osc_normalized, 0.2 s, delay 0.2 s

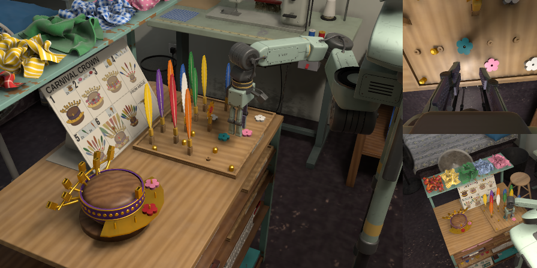R 564 -54 71, 0 1 -100, -12 -99 -1, 41. Base. Camera 154 1132 874, 35 -76 -56, -91 -42 1

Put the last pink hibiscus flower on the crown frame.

[-0.010, -0.087, -0.013, 0.010, -0.004, -0.026, 0.32, 0.000, 0.000, 0.000]
